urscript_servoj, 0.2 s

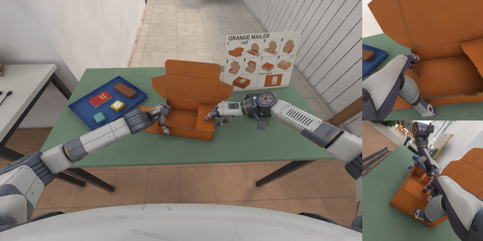R joints 44 52 -62 91 123 -50 -76, 507 -149 851, 5 40 -92, 12 91 40, 30, tips 15 19 124, 14 85 125, 6 43 74, -10 40 66, -21 39 59. L joints 35 39 -62 110 20 -55 82, 529 60 827, 6 -48 -88, -100 -8 -3, 96, tips 15 22 117, 25 -119 117, -1 -124 114, -13 -113 118, -28 -111 97. Torso joints 703. Base. Head 0 55. Camera 120 0 1404, 58 0 -81, 0 -100 0
servoj([0.7686, 0.9152, -1.0810, 1.5860, 2.1440, -0.8640, -1.3350]) # right
rq_move(176) # right
set_thumb([0.015, 0.019, 0.124]) # right
set_index([0.014, 0.085, 0.125]) # right
set_middle([0.006, 0.043, 0.074]) # right
set_ring([-0.010, 0.040, 0.066]) # right
set_little([-0.021, 0.039, 0.059]) # right
servoj([0.6173, 0.6807, -1.0774, 1.9228, 0.3537, -0.9525, 1.4351]) # left
rq_move(0) # left
set_thumb([0.015, 0.022, 0.117]) # left
set_index([0.025, -0.119, 0.117]) # left
set_middle([-0.001, -0.124, 0.114]) # left
set_ring([-0.013, -0.113, 0.118]) # left
set_little([-0.028, -0.111, 0.097]) # left
set_torso([0.703])
set_base([0.000, 0.000, 0.0000])
set_head([0.0032, 0.9529])

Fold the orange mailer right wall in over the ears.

servoj([0.8943, 0.9035, -1.2075, 1.6291, 1.9155, -0.8659, -1.0951]) # right
rq_move(188) # right
set_thumb([0.015, 0.021, 0.124]) # right
set_index([0.015, 0.083, 0.125]) # right
set_middle([0.006, 0.044, 0.075]) # right
servoj([0.6183, 0.6752, -1.0827, 1.9103, 0.3672, -0.9425, 1.4281]) # left
set_thumb([0.015, 0.023, 0.117]) # left
set_index([0.021, -0.115, 0.119]) # left
set_middle([0.004, -0.119, 0.117]) # left
set_base([0.000, 0.000, -0.0001])
